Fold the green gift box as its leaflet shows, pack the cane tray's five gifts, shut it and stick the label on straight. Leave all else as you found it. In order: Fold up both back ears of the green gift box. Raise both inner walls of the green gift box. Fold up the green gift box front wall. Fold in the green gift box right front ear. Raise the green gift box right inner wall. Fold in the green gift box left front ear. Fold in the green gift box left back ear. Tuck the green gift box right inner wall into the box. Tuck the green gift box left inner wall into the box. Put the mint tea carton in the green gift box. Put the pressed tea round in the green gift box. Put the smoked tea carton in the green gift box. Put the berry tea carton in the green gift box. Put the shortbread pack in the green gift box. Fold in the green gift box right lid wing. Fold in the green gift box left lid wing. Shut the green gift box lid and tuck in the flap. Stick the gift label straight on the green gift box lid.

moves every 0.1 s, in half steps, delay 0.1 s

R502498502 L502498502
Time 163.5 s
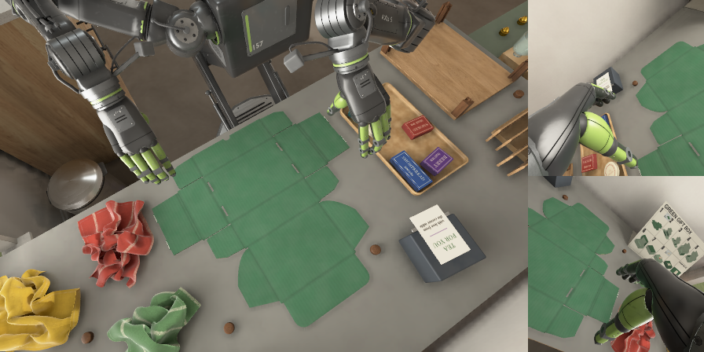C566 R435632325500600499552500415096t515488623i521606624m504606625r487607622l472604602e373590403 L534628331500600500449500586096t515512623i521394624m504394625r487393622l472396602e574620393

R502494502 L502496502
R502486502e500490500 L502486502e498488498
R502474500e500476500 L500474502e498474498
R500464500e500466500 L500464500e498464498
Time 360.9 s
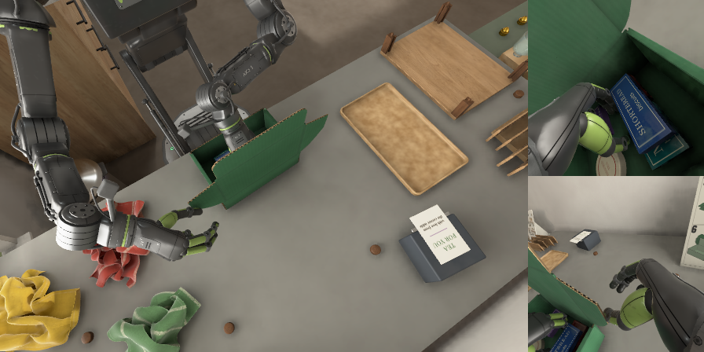C566 R458644291555564553569500427034t515523624i524572625m506572625r490540566l479539559e366633338 L477680337512599505452501588044t514483624i523425625m506422625r490460566l478461560e501642421

R486490553t501489500i500506500m500506500 Lt501503501i503493502
R503488553t501487500i500505500m500505500
R520488550t502493500i500499500m500499500 Lt502504500i503493501
R536490544t503495500i500498500m500498500 Li503492501
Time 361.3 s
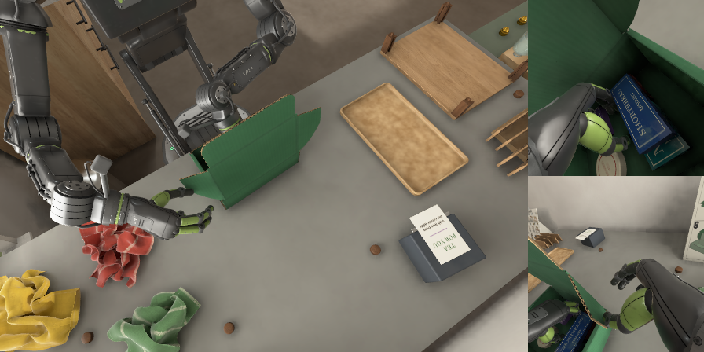C566 R456643302556565552569500427052t513513624i524580626m506581625r490540566l479539559e358636342 L477679337512599505452502588044t514483625i524425626m506422625r490460566l478461560e501642421

R545488538t503504501i500495500m500495500 Li502491501
R548488533t502506501i500495500m500495500 Li502491501
R550490527t502513500i500488500m500488500
R553490519t502512500i500495500m500493500 Li502490501
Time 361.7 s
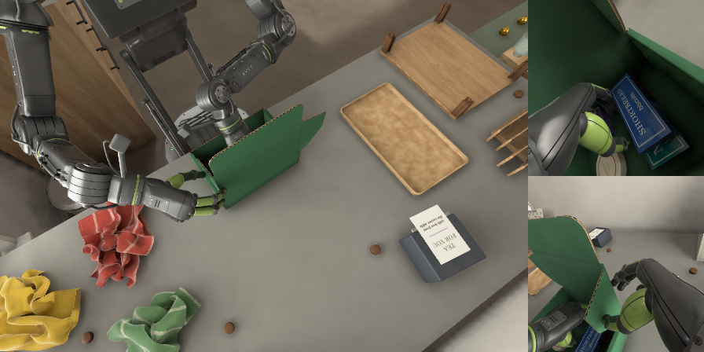C566 R463641309555564553569500428047t513514625i524576626m506576625r490540566l479539559e361637342 L477679337513599504452502588045t515483624i524424625m506422625r490460566l478461560e501643422

R551490510t502505500i500501500m500495500
R541494504t502499500m500495500 Lt502505501
R526500498 Li503489501
R513502499m500495500
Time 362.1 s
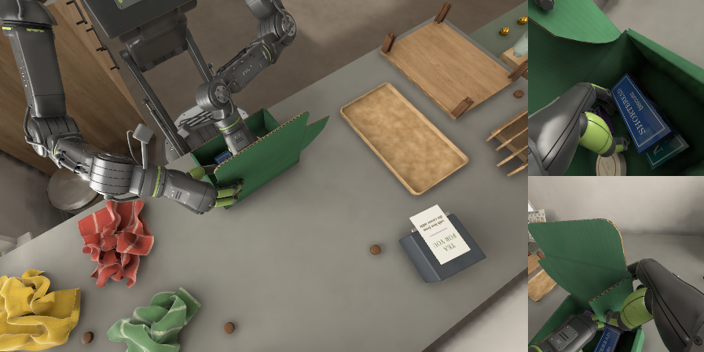C566 R473639312555564553569500428035t513520625i524573626m506567625r490540566l479539559e369637341 L477679337513599504452502588044t515483624i524424625m506422625r490460566l478461560e501643422

Rm500495500 Lt503506500i503489500
Rm500495500 Li503488500
Rt502511498i500495499m500496498 Lt503507500
Rt503525494i499488497m499492495r500501498l500500498
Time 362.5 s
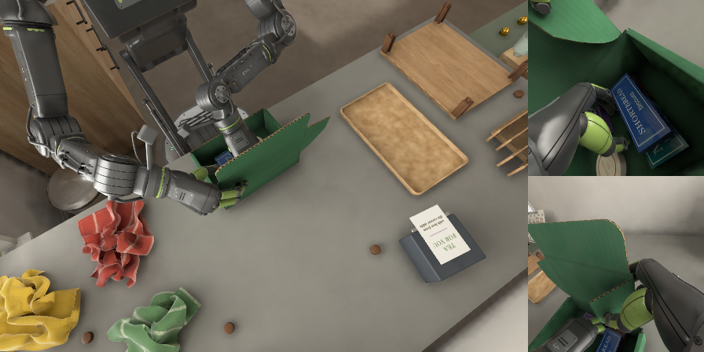C566 R474639311556564553569500427037t514517625i524574626m506562626r490540565l479539559e370637341 L477680337513599505452502588045t515483624i524424625m506422625r490460566l478461560e501642422

Rt504536489i498483496m499487493r500500497l501500497
Rm499485492r500500497 Lt503507501i503487501
Rt501517494i499489497m499482492r500500497l501501497
Rt499506499i500494499m499486495 Li502487501
